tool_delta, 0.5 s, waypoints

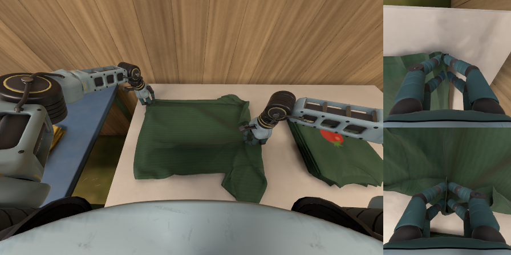R 261 506 253, 1 100 1, -20 0 98, 0, tips 19 -6 131, 19 9 132, -19 7 132, -19 -9 132. L -236 540 515, 9 97 21, 1 -21 98, 0, tips 19 0 129, 19 -12 133, -19 -7 132, -19 4 131. Base. Head 0 58. Camera 571, 0 85 53, 100 0 0

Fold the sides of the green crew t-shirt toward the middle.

R505501512500500500500t500531478i500457464m500458463r500543464 L500500500t499473481i500547462m500543464r500460465 E500500
